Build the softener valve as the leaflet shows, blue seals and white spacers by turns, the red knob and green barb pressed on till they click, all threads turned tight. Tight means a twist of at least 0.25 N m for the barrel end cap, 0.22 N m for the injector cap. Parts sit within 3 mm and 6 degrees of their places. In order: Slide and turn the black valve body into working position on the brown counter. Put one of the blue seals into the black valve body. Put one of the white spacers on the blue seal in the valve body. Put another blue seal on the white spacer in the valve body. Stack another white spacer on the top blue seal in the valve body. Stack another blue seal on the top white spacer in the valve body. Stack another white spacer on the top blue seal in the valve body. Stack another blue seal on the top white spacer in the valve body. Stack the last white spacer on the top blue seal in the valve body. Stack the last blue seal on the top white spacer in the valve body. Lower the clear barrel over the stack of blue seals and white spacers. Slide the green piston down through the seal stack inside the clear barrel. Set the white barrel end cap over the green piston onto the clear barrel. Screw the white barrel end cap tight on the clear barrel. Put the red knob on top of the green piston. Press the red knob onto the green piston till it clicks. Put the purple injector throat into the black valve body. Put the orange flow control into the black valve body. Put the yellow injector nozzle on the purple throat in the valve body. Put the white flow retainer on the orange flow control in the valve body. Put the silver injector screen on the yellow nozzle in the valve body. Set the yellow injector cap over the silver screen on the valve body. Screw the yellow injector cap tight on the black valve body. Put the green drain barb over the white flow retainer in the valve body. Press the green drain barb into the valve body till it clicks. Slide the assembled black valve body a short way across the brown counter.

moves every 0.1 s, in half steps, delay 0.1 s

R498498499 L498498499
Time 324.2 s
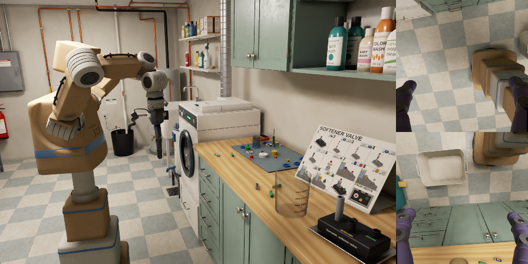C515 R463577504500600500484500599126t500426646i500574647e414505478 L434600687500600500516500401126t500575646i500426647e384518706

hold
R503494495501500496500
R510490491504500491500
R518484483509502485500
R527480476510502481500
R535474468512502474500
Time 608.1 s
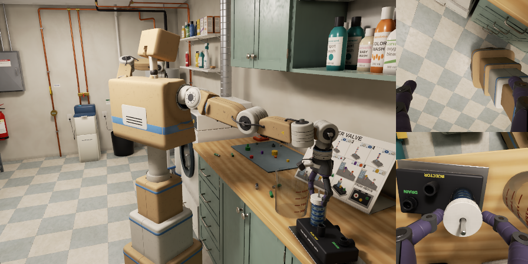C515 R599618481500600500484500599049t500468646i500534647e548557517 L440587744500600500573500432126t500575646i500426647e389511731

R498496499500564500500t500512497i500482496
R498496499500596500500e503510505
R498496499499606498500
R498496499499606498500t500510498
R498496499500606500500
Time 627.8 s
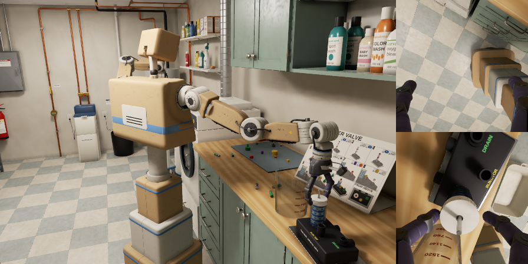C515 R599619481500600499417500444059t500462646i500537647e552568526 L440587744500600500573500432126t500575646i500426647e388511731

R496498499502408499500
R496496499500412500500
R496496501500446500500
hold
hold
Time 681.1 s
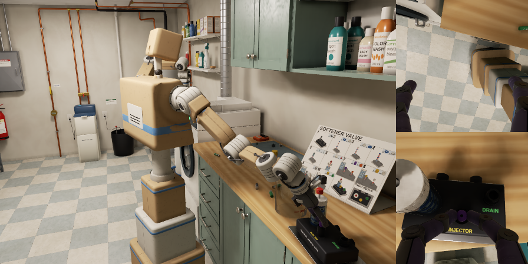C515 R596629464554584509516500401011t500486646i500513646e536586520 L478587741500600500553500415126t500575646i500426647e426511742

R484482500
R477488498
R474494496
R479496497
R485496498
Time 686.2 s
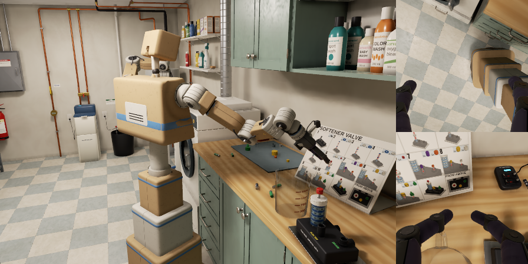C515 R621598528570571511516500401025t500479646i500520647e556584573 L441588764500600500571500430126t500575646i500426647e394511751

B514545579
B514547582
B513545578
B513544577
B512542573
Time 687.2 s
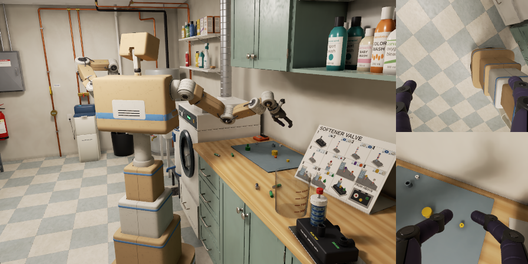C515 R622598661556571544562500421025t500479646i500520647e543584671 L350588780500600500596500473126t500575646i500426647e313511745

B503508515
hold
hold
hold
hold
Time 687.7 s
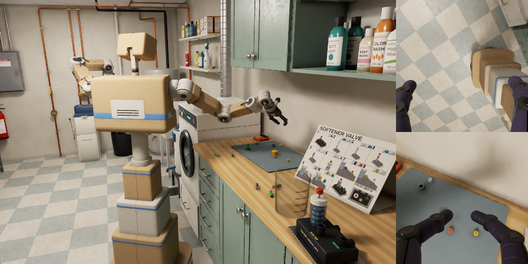C515 R620598671554571546565500424025t500479646i500520647e539584681 L344587779500600500597500477126t500575646i500426647e306511742

hold
hold
hold
hold
R496512501499504502500
R493532506497510505500
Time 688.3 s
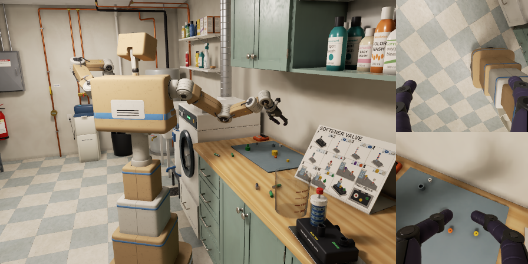C515 R620598671554571546565500424025t500479646i500520647e539584681 L344588779500600500597500477126t500575646i500426647e306511742

R489558515494518508500
R485582521492526510500
R483596523491528513500
R485600522491530515500
R487604520493528514500
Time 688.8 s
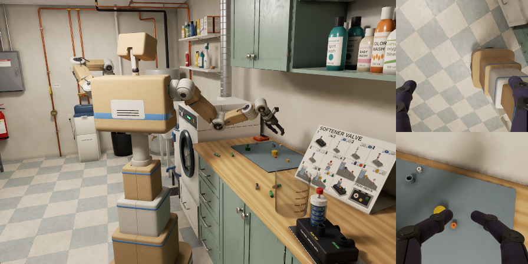C515 R618616675555577532551500414025t500479646i500520647e528597679 L344588779500600500597500477126t500575646i500426647e306511742

R488596516495524512500
R490570511496516507500
R493544506499510504500
R497518503
R496504501
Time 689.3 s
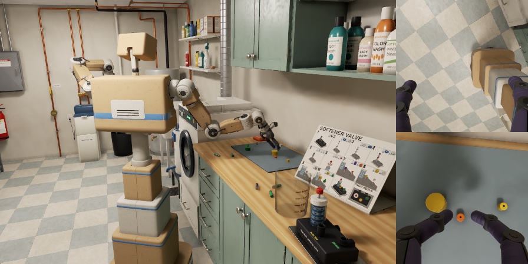C515 R615638679551584518533500406025t500479646i500520647e519605672 L344587779500600500597500477126t500575646i500426647e306511742

hold
hold
R499504498
R499514498
R499528498
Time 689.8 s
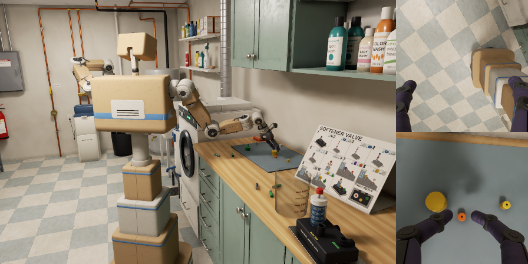C515 R615640679551584518533500406025t500479646i500520647e519605673 L344588779500600500597500477126t500575646i500426647e306511742

R499538498
R498536499
R498528499
R498518499
R498508499
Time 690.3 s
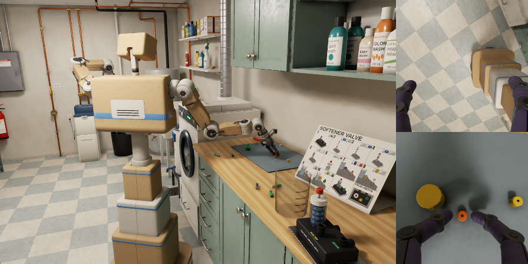C515 R615649679551584519533501406025t500479646i500520647e518606673 L344588779500600500597500477126t500575646i500426647e306511742

hold
hold
hold
Rt500506500i500495500
hold
Rt500506500i500495500
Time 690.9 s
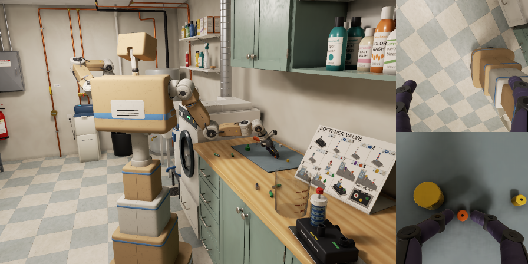C515 R615650679551584519533500406020t500482646i500518647e518606673 L344588779500600500597500477126t500575646i500426647e306511742

Rt500506500i500495500
Rt500506500i500495500
Rt500503499i500496499
R499498498498500501500t500505497i500491496
Rt500508496i500486494
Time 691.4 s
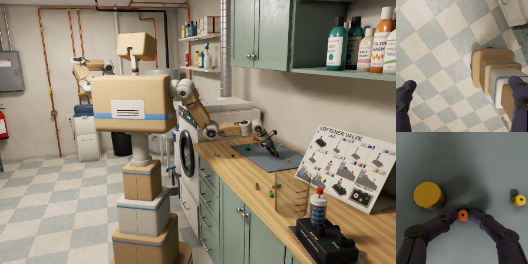C515 R615650679551584518533500406012t500486647i500515647e518606673 L344588779500600500597500477126t500575646i500426647e306511742

R499494498t500509496
R498490499t500510496i500487495
R498482499
R497474497501500498500
R496466493
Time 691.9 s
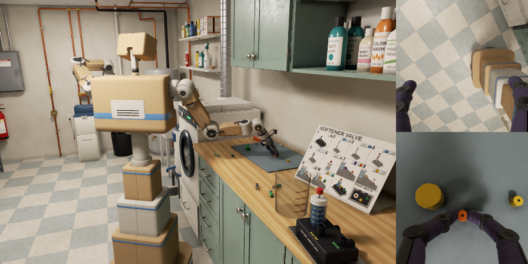C515 R615648679551584518533500406011t500487646i500514647e518606673 L344588779500600500597500477126t500575646i500426647e306511742

R494462491501500498500
R493450487501496496500
R489434482502492493500
R485418475504494491500
R480404470505500488500
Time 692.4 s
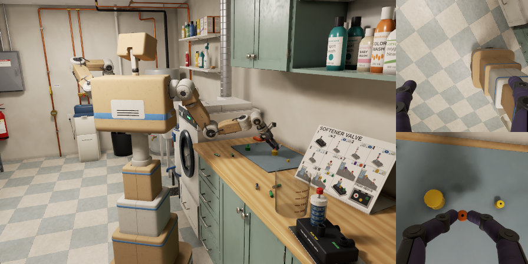C515 R613635676554581521536500407011t500487646i500514647e517606674 L344587779500600500597500477126t500575646i500426647e306511742

R479400468505510488500
R480406470503522489500
R483414473503530489500
R483420475503534489500e497516433
R487436481504528491500e502508435
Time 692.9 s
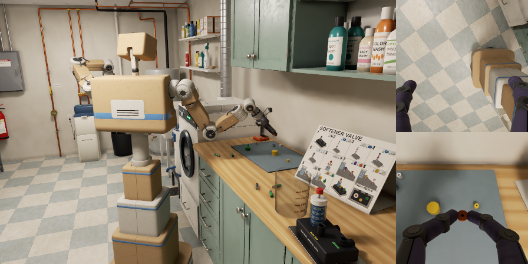C515 R609611668566574513520499402011t500487646i500514647e516607671 L344588779500600500597500477126t500575646i500426647e306511742

R488452485502518493500e505502449
R493470489501510496500e505498470
R497486495
R499494498
hold
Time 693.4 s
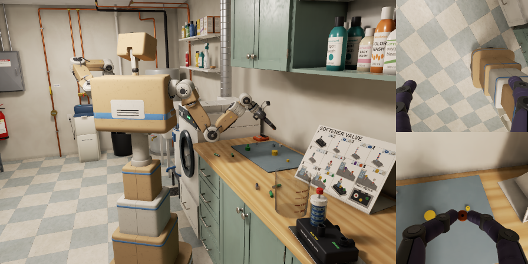C515 R607602666570571505508500400011t500487646i500514647e517608660 L344588779500600500597500477126t500575646i500426647e306511742

hold
B499499498
B498494490
B496488478
B493482467
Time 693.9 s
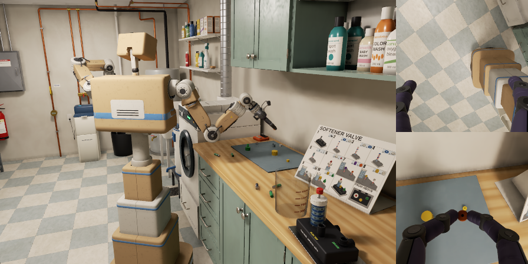C515 R608602661571571504506500400011t500487646i500514647e518608659 L347588780500600500597500475126t500575646i500426647e308511743

B490476457
B487470446
B485465437
B483462431
B482460426
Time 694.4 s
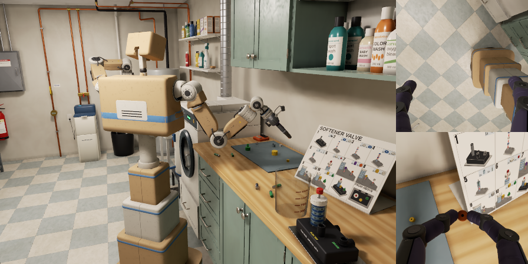C515 R616602614570571491487500401011t500487646i500514647e526608632 L382588779500600500591500458126t500575646i500426647e334511751

B480457421
B480457421
B480457421
B481458423
B481458424
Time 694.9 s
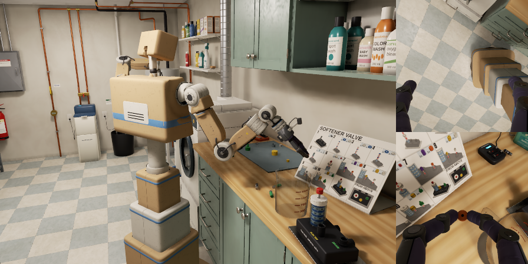C515 R610602541564571471459500409011t500487646i500514647e529608585 L434587767500600500574500433126t500575646i500426647e378511753

B483463432
B485466438
B488471447
B490476456
B492482467
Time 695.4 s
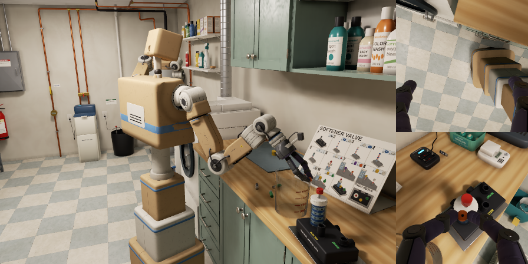C515 R591602486556571457439500421011t500487646i500514647e521608545 L471587746500600500557500418126t500575646i500426647e415511746

B495488478
B498494490
hold
hold
hold
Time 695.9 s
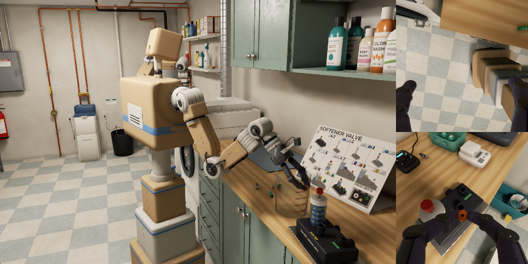C515 R584602474553571454435500424011t500487646i500514647e517608534 L479588741500600500553500415126t500575646i500426647e426511741

hold
R505504488502500501500
R515510478503502503500
R529520459506502507500
R540530446508502508500
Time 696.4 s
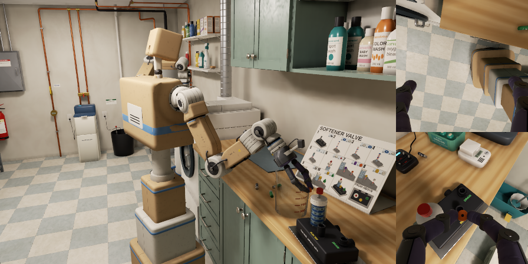C515 R587604471552573455434500425011t500487646i500514647e519606533 L479587740500600500553500415126t500575646i500426647e426511741

R546540440509504510500
R549548442509504510500
R546558453509500510500
R540566465508498508500
R532568481506498507500
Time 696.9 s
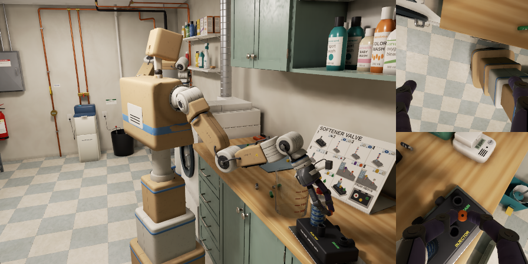C515 R599618457543581461433500425011t500487646i500514647e528597524 L479587740500600500553500415126t500575646i500426647e426511742

R523564492505496505500
R512550499
R505530503500498500500
R499514504
hold
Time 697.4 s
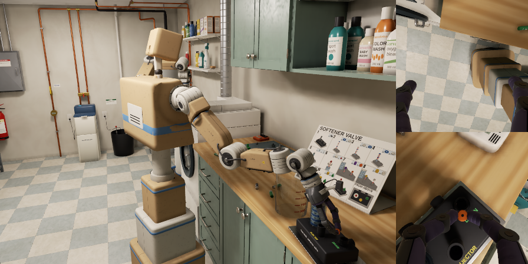C515 R604632456541584465435500424011t500487646i500514647e532593523 L479587740500600500553500415126t500575646i500426647e426511742

hold
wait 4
R496496499
hold
hold
hold
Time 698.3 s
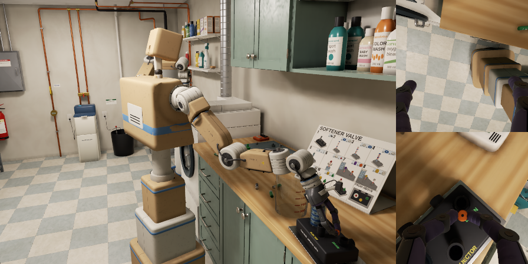C515 R604632455541584464435500424011t500487646i500514647e532593523 L479587740500600500553500415126t500575646i500426647e426511742

R503496497
R509496494
R515498488
R517500485
R514500490
R507500494
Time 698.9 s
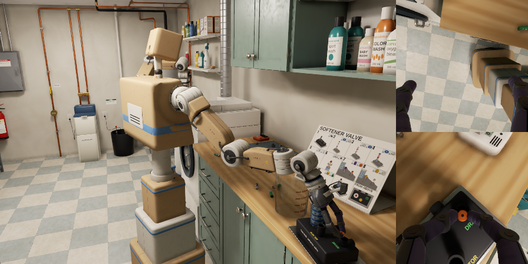C515 R607633453541584465435500424011t500487646i500514647e534589521 L479587740500600500553500415126t500575646i500426647e426511742

R501502498
R498506499
R496506501
R496504501
hold
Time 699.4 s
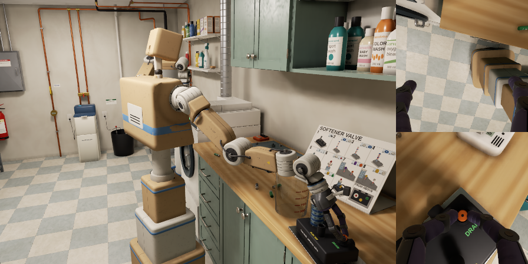C515 R609635452541584465435500424011t500487646i500514647e535588520 L479587740500600500553500415126t500575646i500426647e426511742

hold
R498496501500498500500t500507497i500490496
Rt500502499i500496499
Rt500499500i500501500
R496494501t500497500i500503500
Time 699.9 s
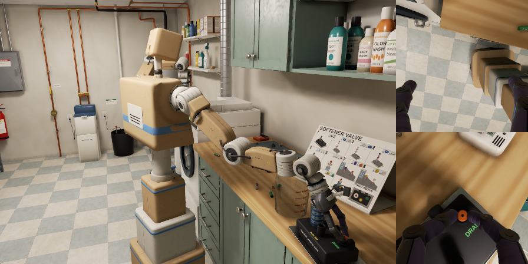C515 R609635452542584465436500424011t500486646i500514647e535587520 L479587740500600500553500415126t500575646i500426647e426511742

R497488503t500495500i500505500
R495478505t500493500i500506500
R490458511t500496500i500503500
R482438519
R475422529500498500500
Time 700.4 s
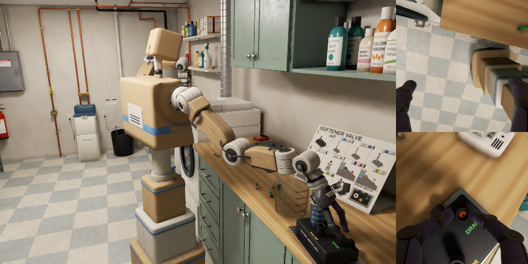C515 R608631453542584465435500424024t500479646i500520647e535589521 L479587740500600500553500415126t500575646i500426647e426511742

R469414539502496499500
R464412544502494499500
R463416547501494502500
R461422549501494502500
R463426547
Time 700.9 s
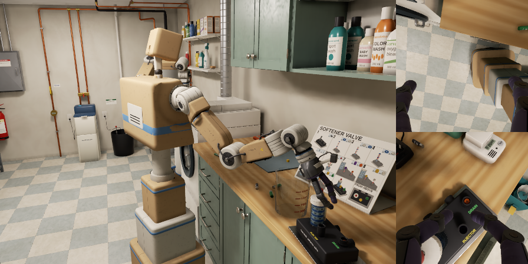C515 R601610463543584466438500421024t500479646i500520647e532593524 L479587740500600500553500415126t500575646i500426647e426511742

R470444535502496499500
R479462524e507496504
R488480511501498502500e508496506
Re504496501
R498496501
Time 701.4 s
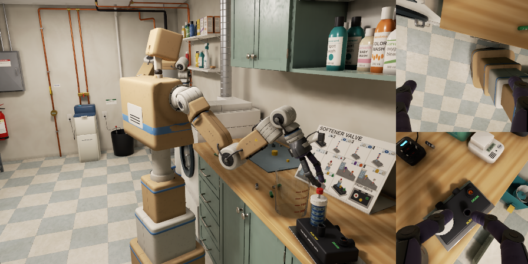C515 R595598471544584467440500420024t500479646i500520647e532594525 L479587740500600500553500415126t500575646i500426647e426511742

hold
hold
B501503506
B502508516
B503513528
